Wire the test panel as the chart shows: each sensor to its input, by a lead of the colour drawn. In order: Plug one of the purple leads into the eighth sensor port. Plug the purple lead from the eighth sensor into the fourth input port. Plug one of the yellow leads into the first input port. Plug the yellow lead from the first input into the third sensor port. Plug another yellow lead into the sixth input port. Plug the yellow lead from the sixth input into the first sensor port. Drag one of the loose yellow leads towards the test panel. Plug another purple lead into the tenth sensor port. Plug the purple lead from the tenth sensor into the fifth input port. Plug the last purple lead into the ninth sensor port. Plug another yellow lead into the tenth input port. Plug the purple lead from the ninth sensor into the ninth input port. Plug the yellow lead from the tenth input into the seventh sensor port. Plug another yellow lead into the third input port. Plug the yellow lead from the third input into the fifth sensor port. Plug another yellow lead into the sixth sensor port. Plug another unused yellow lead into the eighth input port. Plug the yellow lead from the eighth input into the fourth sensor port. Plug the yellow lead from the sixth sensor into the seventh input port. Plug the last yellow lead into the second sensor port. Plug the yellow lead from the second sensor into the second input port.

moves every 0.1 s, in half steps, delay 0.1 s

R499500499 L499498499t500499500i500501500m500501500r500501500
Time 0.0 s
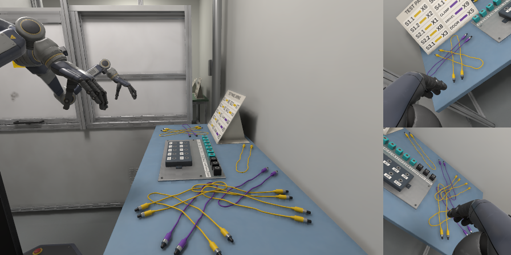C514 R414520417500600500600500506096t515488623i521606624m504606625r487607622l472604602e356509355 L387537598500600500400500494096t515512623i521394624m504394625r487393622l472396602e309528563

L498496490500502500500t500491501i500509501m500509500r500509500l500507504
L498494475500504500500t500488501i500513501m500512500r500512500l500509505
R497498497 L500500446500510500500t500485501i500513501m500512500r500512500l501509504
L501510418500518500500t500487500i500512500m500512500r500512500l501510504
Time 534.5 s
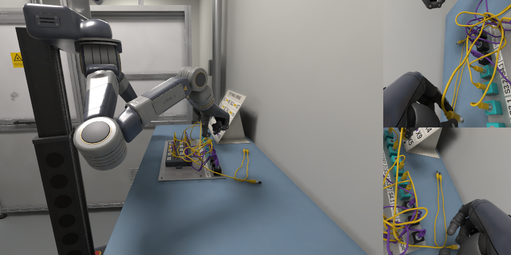C514 R515552432500600501569499573010t517529607i518564608m507544575r490540566l479539560e449532361 L514558507532594512446507584001t515464624i516442625m507455563r490457556l478458551e423546553

L521548521486472533500
R497498500499500499500 L516548512489478525500
L509544505491486516500e510494495
L501536501495492509500
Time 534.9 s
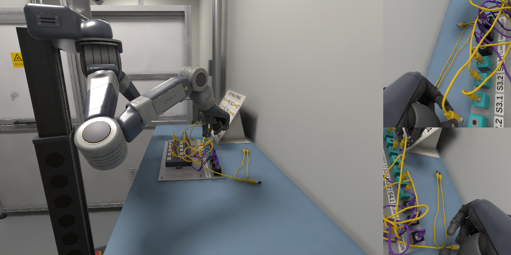C514 R515552432500600500569500573010t517529607i518564608m507544575r490540566l479539560e449532361 L517569510507600507430500572001t515464624i516442625m507455563r490457556l478458551e429543551

L499530501
L497522500
L494514500
L496506502
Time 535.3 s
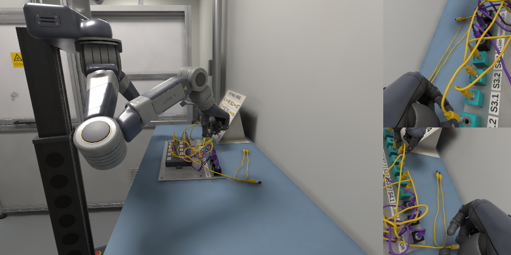C514 R515552431500600500569500573010t517529607i518564608m507544575r490540566l479539560e448532361 L517575510504600505429499570001t515464624i516442625m507455563r490457556l478458551e428544551

hold
hold
hold
L495498503490500499500
L495500506482500500500
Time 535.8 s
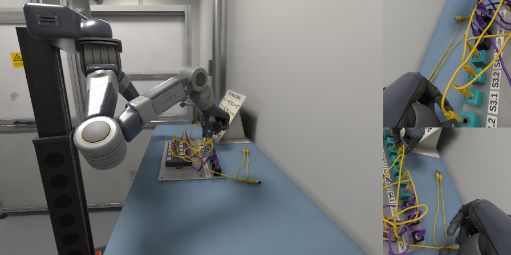C514 R515552431500600500569500573010t517529607i518564608m507544575r490540566l479539560e448532361 L517576510504600506429499570001t515464624i516442625m507455563r490457556l478458551e428544550

L495502506
L495504503
L497504500
L497504500
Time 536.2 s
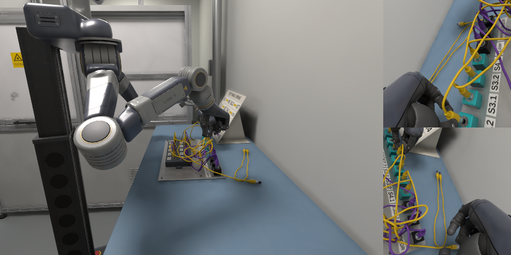C514 R515552432500600500569500573010t517529607i518564608m507544575r490540566l479539560e448532361 L517576511504600497429505570001t515464624i516442625m507455563r490457556l478458551e426546550

L497506500
L499506501
L499504501
hold
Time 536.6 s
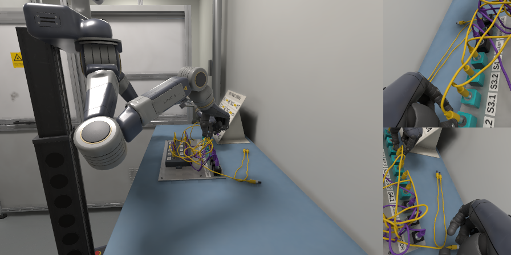C514 R515552431500600500569500573010t517529607i518564608m507544575r490540566l479539560e448532361 L517577511504600498429505570001t515464624i516442625m507455563r490457556l478458551e425546550

hold
hold
L496506502
L496510502t504477491i505524489
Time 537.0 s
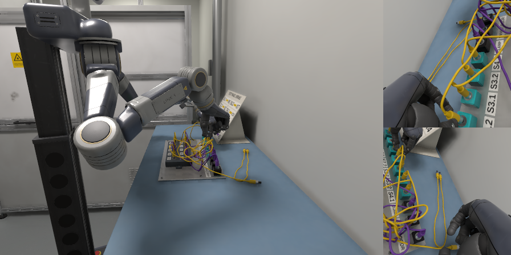C514 R515552432500600500569500573010t517529607i518564608m507544575r490540566l479539560e449532361 L517578511504600498429505570001t515464624i516442625m507455563r490457556l478458551e425546550

L496514502
L496518502
R499500501 L496518502
L496520502
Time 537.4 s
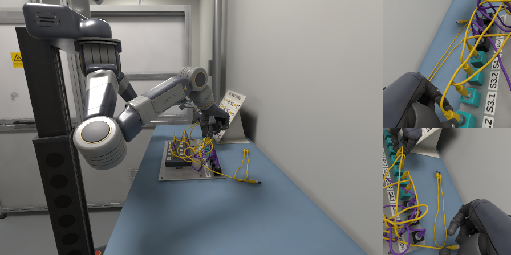C514 R515552431500600500569500573010t517529607i518564608m507544575r490540566l479539560e449532361 L517579511505600497429505570001t515464624i516442625m507455563r490457556l478458551e425547550

L496522502
L494524500
hold
L496516502
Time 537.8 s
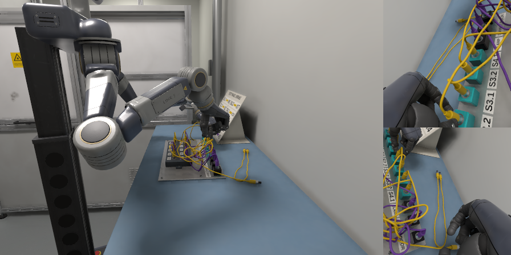C514 R515552431500600500569500573010t517529607i518564608m507544575r490540566l479539560e449532361 L517580511505600497429505570001t515464624i516442625m507455563r490457556l478458551e425547549

hold
hold
R514506499499496501500 L496510502
R532514497499490501500 L496506502t502483494i503519493
R559526494500480500500 L496506502t501494498i501507498
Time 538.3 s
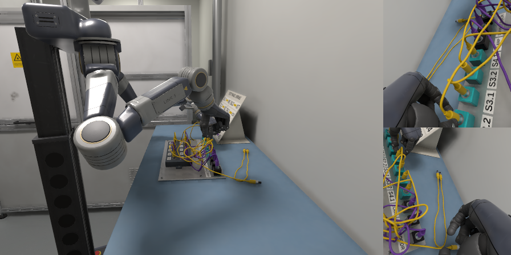C514 R515552431500600500568500573010t517529607i518564608m507544575r490540566l479539560e450532361 L517580511505600497429505570001t515464624i516442625m507455563r490457556l478458551e425547549

R583540491501468499500e553484512 L496504502t500501500i500499500
R596552488500460500500 L496500502t500502500i500498500
R600560487500456500500 L496494502t500503500i500498499
R593566489501460499500 L497480500t500503500i499498500
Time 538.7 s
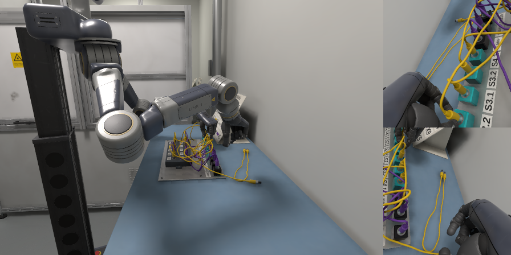C514 R531560429499600500553501585010t517529607i518564608m507544575r490540566l479539560e461529364 L517580511504600498429505570003t515465624i516440626m507455563r490457556l478458551e425547549

R580568491500468497500 L497468500
R558564492500478497500 L494464500t500502500i500498500m500500502r500501501l500501501
R538558493500488497500 L494462500r500501502
R518544497 L497470500t500502501i500499500m500501507r500502506l501502505
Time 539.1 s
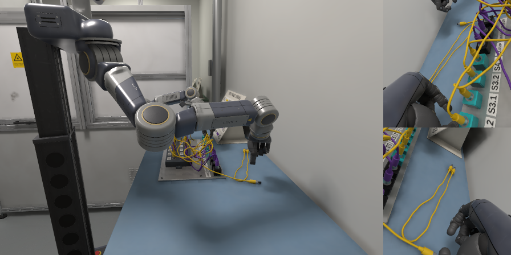C514 R552576427499600500527500596010t517529607i518564608m507544575r490540566l479539560e476527375 L517575511504600498429505570008t515469624i515437625m507455563r490457556l478459551e426546550

R506528500e511500512 L497480500m500501504r500501504l501501504
R500514500 Lm500502505l501501506
Lm500501504r501502503
Lr501502504l501500503
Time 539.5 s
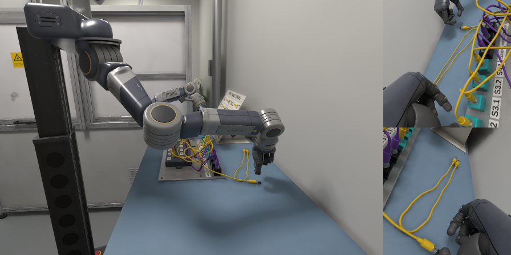C514 R555584426500600500525500597010t517529607i518564608m507544575r490540566l479539560e478527378 L516570511504600498429505570010t515471625i515436626m507457569r490459561l478460556e427544551

Lr500501503
Lm499499502l500500501
Lr500499501
Lr500499501
R496496502 Lr500499501
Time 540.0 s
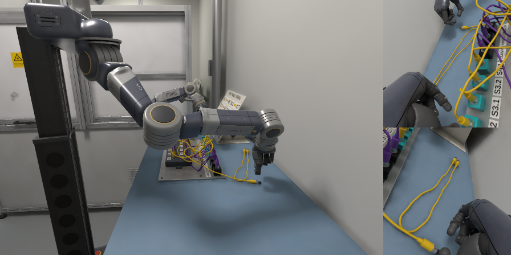C514 R555584426500600500525500597010t517529607i518564608m507544575r490540566l479539560e478527378 L516570511504600498429505570010t515471625i515436626m506457574r490460565l478461559e427544551

R496496502500498500500
hold
R499498501500500500500
hold
R499504501
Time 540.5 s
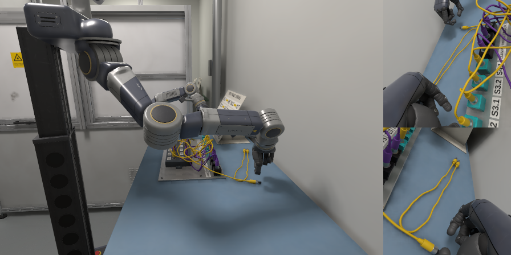C514 R555584426500600500525500597010t517529607i518564608m507544575r490540566l479539560e479527378 L516570511504600498429505570010t515471625i515436626m506457574r490460566l478461559e427544551

R497516500
R497528500
R497538503
R497540503
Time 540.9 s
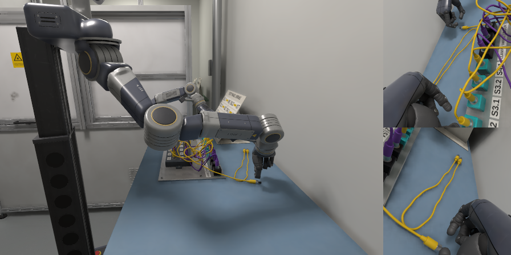C514 R555588426500600500525500597010t517529607i518564608m507544575r490540566l479539560e479529379 L516570511504600498429505570010t515471625i515436626m506457574r490460566l478461559e427544551

R497536500
R497528500
R497518500
R497510500
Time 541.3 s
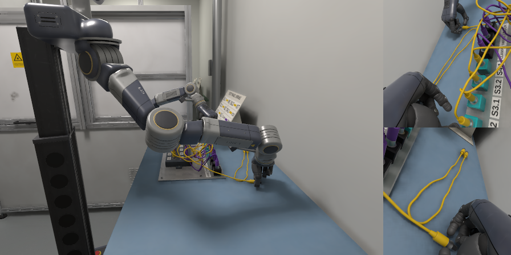C514 R555596426499600500525500597010t517529607i518564608m507544575r490540566l479539560e479531383 L517570511504600498429505570010t515471625i515436626m506457574r490460566l478461559e427544551

hold
R497502503
R499504501
R497506500t500505500i500496501
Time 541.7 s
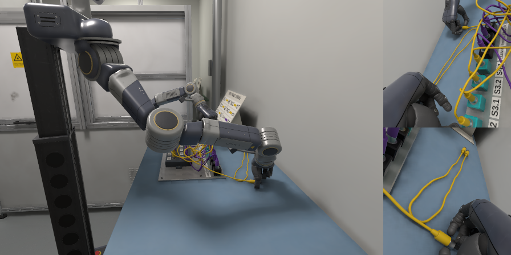C514 R555597426500600500525500597010t517529607i518564607m507544575r490540566l479539560e479532383 L516570511504600498429505570010t515471625i515436626m506457574r490460566l478461559e427544551

hold
Ri500496501
Rt500502500i500496501 L500498500
Rt500499500i500496500
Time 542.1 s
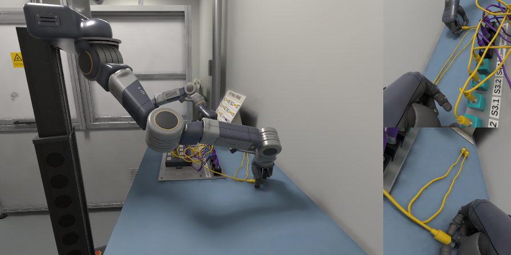C514 R555597427500600500525500597004t517533606i518561607m507544575r490540566l479539560e479532384 L516570511504600497429505570010t515471625i515436626m506457574r490460566l478461559e427544551

Rt500499499i500499499m500500499r500500499
Rt501503498i501497498m500500497r500500497l500500498
Rt501506497i501495498
Ri501495498m500500497r500500497l501500497
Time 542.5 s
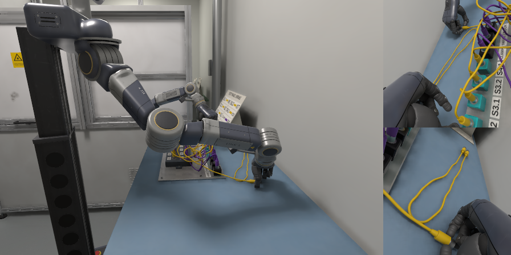C514 R555597427500600500525500597004t517533606i518559606m507544573r490540565l479539559e479532384 L517570511504600497429505570010t515471625i515436626m506457574r490460566l478461559e427544551

Rt501506498i501494499m500500497r500500497
Rm500500497r500500497l501501497
Rm500500497r500500497
R496500499t500507497i501493498m500500497r500500497l500500498
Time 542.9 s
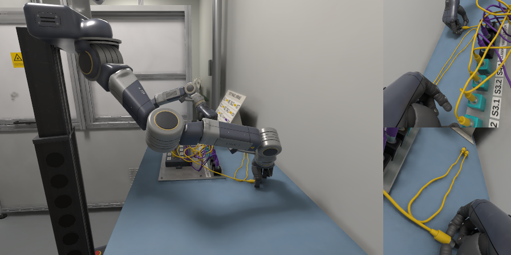C514 R555597427500600500525500597002t518534606i519558607m507544569r490540561l479540555e479532384 L517570511504600498429505570010t515471625i515436626m506457574r490460566l478461559e427544551

R496494499m500500497r500501497l500500498
R496484499
R496470502m500500497r500501498l500501498
R496464502e502486486
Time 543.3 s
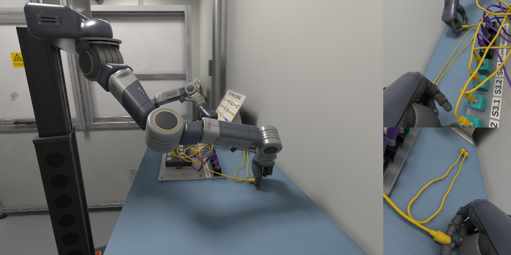C514 R555595426500600500525500597002t517534606i519558608m507544566r490541558l479540553e479532383 L517570511504600498429505570010t515471625i515436626m506457574r490460566l478461559e427544551

R497462500
R497468500t501507497i501493496m500501499r499501499l500501499
hold
hold
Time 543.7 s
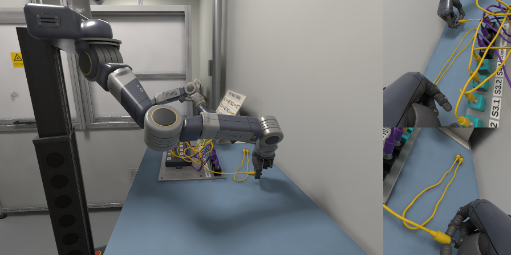C514 R555588426500600500525500597002t517535606i519558608m507545563r490542556l478541551e479529380 L517570511504600498429505570010t515471625i515436626m506457574r490460566l478461559e427545551

Rr500502499
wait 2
R495482503 L494488498t500502500i500498500
R492466509501500501500t502511495i502489494 L491476495500502497500
R482448524510504506500t502513494i502487493 L485462487506510490500
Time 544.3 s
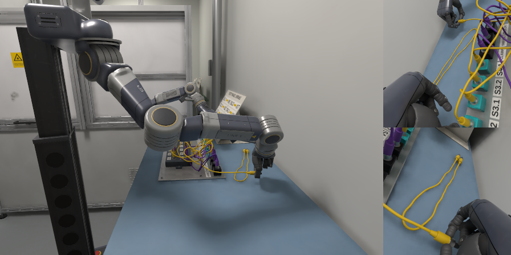C514 R555587427500600500525500597002t517535606i519558608m507545563r490543556l478542551e478529379 L516569511504600497429505570010t515471625i515435626m506457574r490460566l478461559e427544551

R470436540522508514500i502487492 L479452479513516479500e496496510
R459436555534510522500t502513494i501487492 L473450470517522469500
R452444567544512528500t503513494e483522504 L471450466518528462500
R448454571549514530500e475534507 L471454466516530461500
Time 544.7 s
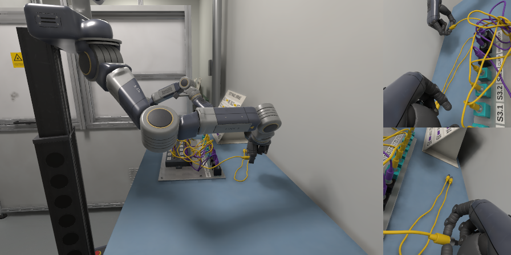C514 R549575435490598516530488595001t516535606i521557608m507545563r490543556l478542551e476530378 L513560506519598505438508578012t515473625i516434626m506456574r490460566l478461559e425545553

R446462573549516530500e464548516 L471460466515530459500
R444468576550516528500e455558524 L473466468512530457500
R440474580551514527500e445564532 L473468470510530455500
R437478583550514522500e437566541 L473470470507530456500
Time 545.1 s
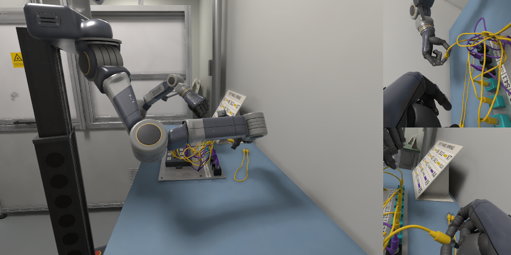C514 R537565453474581552546463581001t517535606i518557607m507545563r490543556l478542551e468540381 L509550499550586507462515591013t515473625i516434626m506456574r490460566l478461559e418549552

R436480588545514518500e431564548 L476474470505528459500
R437484586536510516500e435554549 L483482471502524462500
R440488580528508511500e445542547 L487488472499522467500
R449490570516504506500 L493498475500516476500
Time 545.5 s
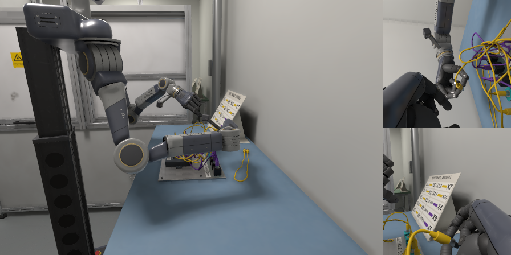C514 R525561470470557576559448562001t517535606i518557607m507545563r490543556l478542551e454553390 L505544492573568499484519597013t515473625i516434626m506456574r490460566l478461559e408555548

R458492556506502502500 L499508477499510483500
R470496540 L505514483499506492500
R482498524 L505512491
R491500510 L501508496
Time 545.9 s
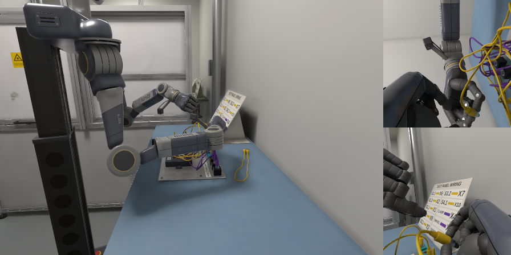C514 R515558485470548582563445555001t517535606i518557607m507545563r490543556l478542551e446558397 L505545487583555490498520598013t515473625i516434626m506456574r490460566l478461559e403557545

hold
R497498500
hold
hold
hold
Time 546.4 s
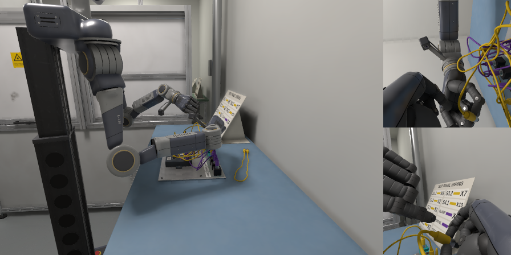C514 R514558487470548582562445555001t517535606i518557607m507545563r490543556l478542551e445559397 L506546486583555490498520598013t515473625i516434626m506456574r490460566l478461559e403557544

R499500499
hold
R499500499
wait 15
Rt504513493
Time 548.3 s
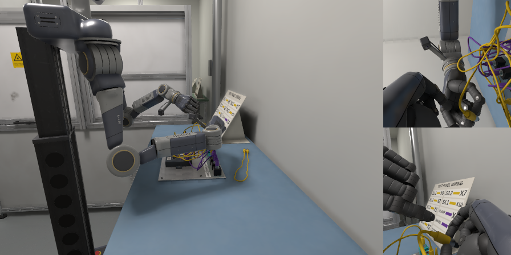C514 R514559486470548582562445555001t517535606i519557607m507545563r490543556l478542551e445559397 L506546486583555490498520598013t515473625i516434626m506456574r490460566l478461559e404557544

hold
hold
hold
hold
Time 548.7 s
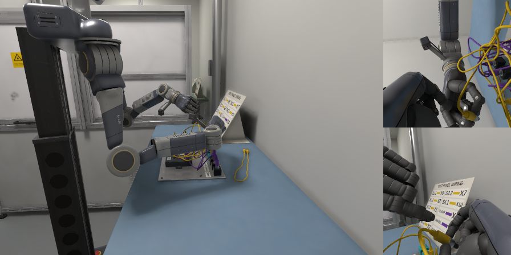C514 R514559486470548582562445555001t519535606i519557607m507545563r490543556l478542551e445559397 L506546486583555490498520598013t515473625i516434626m506456574r490460566l478461559e404557544

hold
hold
hold
hold
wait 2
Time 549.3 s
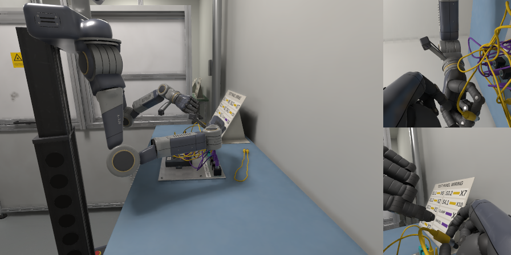C514 R514559486470548582562445555001t519535606i519557607m507545563r490543556l478542551e445559397 L506546486583555490498520598013t515473625i516434626m506456574r490460566l478461559e404557544

hold
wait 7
Rt501513494
hold
hold
